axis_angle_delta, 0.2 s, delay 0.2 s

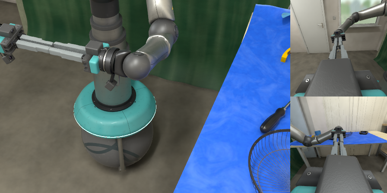R 418 43 208, -1 100 0, 99 1 -16, 6. L 417 68 208, 1 -100 -1, -100 -1 6, 13. Camera 1119 605 823, -68 -28 -68, -36 93 -2

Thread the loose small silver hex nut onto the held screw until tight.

right position: 0.1 0.0 0.0; rotation: 0.01 -1.00 0.00 54.6; gripper: 0.0
left position: 0.0 0.1 0.0; rotation: 0.00 1.00 0.00 54.7
